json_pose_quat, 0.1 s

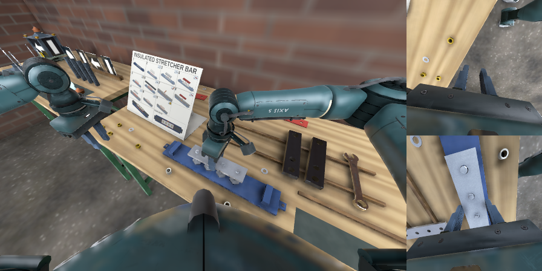R 363 -43 76, 0 0 -100, -86 51 0, 50. L 400 330 127, 0 0 -100, -98 21 0, 26. Base. Head 0 46. Camera 110 0 453, 70 0 -72, 0 -100 0
{"right": {"position": [0.363, -0.043, 0.076], "rotation": [0.001, -0.494, 0.869, -0.001], "gripper": 0.050}, "left": {"position": [0.400, 0.330, 0.127], "rotation": [0.002, -0.629, 0.777, -0.001], "gripper": 0.026}, "base": [0.000, 0.000, 0.000], "head": [0.002, 0.801]}

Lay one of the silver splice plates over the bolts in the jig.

{"right": {"position": [0.363, -0.043, 0.054], "gripper": 0.040}}
